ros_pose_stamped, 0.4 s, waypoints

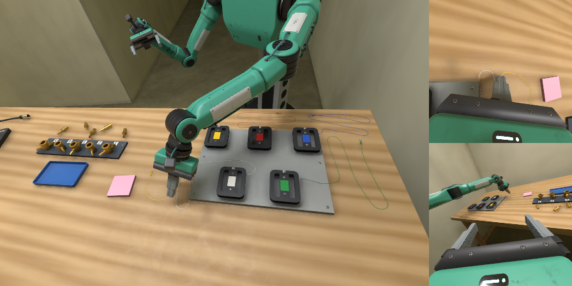R 574 -230 185, 39 91 -16, 90 -41 -14, 110. L 925 360 46, 52 6 -85, 44 -87 21, 0. Camera 1004 724 586, -40 -55 -74, -71 70 -13
right_pose: {position: {x: 0.5744, y: -0.2299, z: 0.1853}, orientation: {x: -0.663, y: -0.371, z: -0.515, w: 0.396}}
right_gripper: {position: 0.1100}
left_pose: {position: {x: 0.9245, y: 0.3600, z: 0.0464}, orientation: {x: 0.929, y: 0.250, z: 0.269, w: 0.042}}
left_gripper: {position: 0.0000}

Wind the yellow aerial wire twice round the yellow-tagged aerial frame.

right_pose: {position: {x: 0.5752, y: -0.2295, z: 0.1848}, orientation: {x: -0.663, y: -0.371, z: -0.515, w: 0.396}}
left_pose: {position: {x: 0.8828, y: 0.4417, z: 0.0438}, orientation: {x: 0.912, y: 0.361, z: 0.191, w: 0.030}}
left_gripper: {position: 0.0015}
